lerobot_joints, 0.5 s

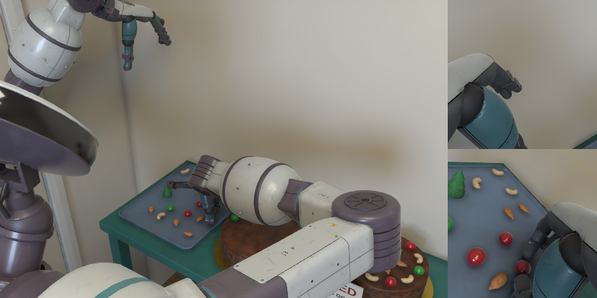R joints 117 23 -103 102 46 -59 71, 752 115 854, 4 1 -100, 92 39 4, 14, tips 24 34 133, 26 82 135, 9 54 92. L joints 103 47 -27 101 57 -98 22, 790 345 1289, 22 -1 -98, -97 12 -22, 119, tips 22 14 152, 30 -130 154, 6 -130 154. Torso joints 405. Camera -131 -520 1726, 71 48 -52, 55 -84 -2
{"right_j1.pos": 116.7, "right_j2.pos": 23.3, "right_j3.pos": -102.7, "right_j4.pos": 101.7, "right_j5.pos": 46.2, "right_j6.pos": -58.9, "right_j7.pos": 71.1, "right_grip.pos": 12, "right_thumb_x.pos": 24.0, "right_thumb_y.pos": 33.9, "right_thumb_z.pos": 132.9, "right_index_x.pos": 26.0, "right_index_y.pos": 82.5, "right_index_z.pos": 135.2, "right_middle_x.pos": 8.6, "right_middle_y.pos": 54.1, "right_middle_z.pos": 92.4, "left_j1.pos": 102.6, "left_j2.pos": 47.4, "left_j3.pos": -26.8, "left_j4.pos": 101.1, "left_j5.pos": 56.5, "left_j6.pos": -97.6, "left_j7.pos": 22.0, "left_grip.pos": 100, "left_thumb_x.pos": 21.5, "left_thumb_y.pos": 13.7, "left_thumb_z.pos": 151.9, "left_index_x.pos": 29.9, "left_index_y.pos": -129.7, "left_index_z.pos": 153.6, "left_middle_x.pos": 5.8, "left_middle_y.pos": -130.2, "left_middle_z.pos": 154.5, "t1.pos": 405.2}

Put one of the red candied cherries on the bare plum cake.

{"right_j1.pos": 116.7, "right_j2.pos": 23.3, "right_j3.pos": -102.7, "right_j4.pos": 101.7, "right_j5.pos": 46.1, "right_j6.pos": -59.0, "right_j7.pos": 71.2, "right_grip.pos": 5, "right_thumb_x.pos": 24.0, "right_thumb_y.pos": 38.9, "right_thumb_z.pos": 132.9, "right_index_x.pos": 26.0, "right_index_y.pos": 74.6, "right_index_z.pos": 135.3, "right_middle_x.pos": 8.6, "right_middle_y.pos": 54.2, "right_middle_z.pos": 91.7, "left_j1.pos": 102.6, "left_j2.pos": 47.4, "left_j3.pos": -26.8, "left_j4.pos": 101.1, "left_j5.pos": 56.5, "left_j6.pos": -97.6, "left_j7.pos": 22.0, "left_grip.pos": 100, "left_thumb_x.pos": 21.5, "left_thumb_y.pos": 13.7, "left_thumb_z.pos": 151.9, "left_index_x.pos": 29.9, "left_index_y.pos": -129.7, "left_index_z.pos": 153.6, "left_middle_x.pos": 5.8, "left_middle_y.pos": -130.1, "left_middle_z.pos": 154.5, "t1.pos": 405.2}
